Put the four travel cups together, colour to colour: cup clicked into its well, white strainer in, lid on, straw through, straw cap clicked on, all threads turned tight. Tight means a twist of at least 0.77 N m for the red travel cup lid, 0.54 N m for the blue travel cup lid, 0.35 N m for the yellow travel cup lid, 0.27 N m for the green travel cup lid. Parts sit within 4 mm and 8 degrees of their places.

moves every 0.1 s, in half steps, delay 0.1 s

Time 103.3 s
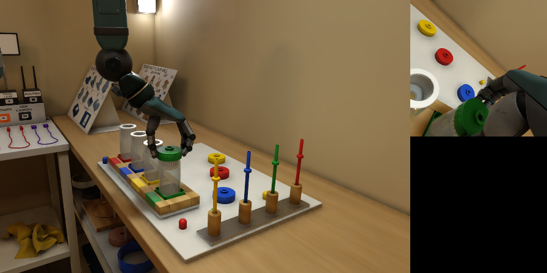C517 R479568432501600501598499518052t513513624i522580626m504580625e441428421

R499502490569588498500
R494504489571584485500
R490508491575576472500
R491506492563556473500t505520497i499488498
R494504496533528485500
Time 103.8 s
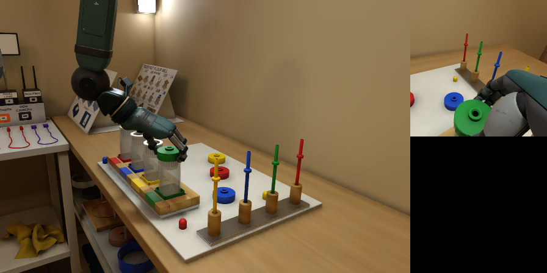C517 R479569431530580551587500450052t514513624i522580625m503580624e450441418

R497500499511508494500
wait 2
Rt502510499i499494499m500497500
R501500502500500500500t499500500i500501500m500500501
R501498502498498501500t500498500i500502500m500502500
R501498504491492505500t500496500i500504500m500504500
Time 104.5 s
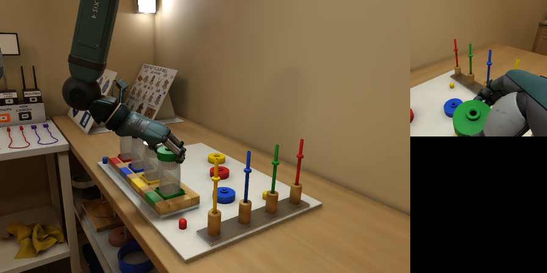C517 R479569431534578553585500447055t514511624i522581625m503580625e451443418

R505498509465470516500t500495500i500506500m500506500
R508494512439442527500t501496500m501505500
R506492513428424524500t501499500i500502500
R504492511429414514500
R502496512431410502500m500500501
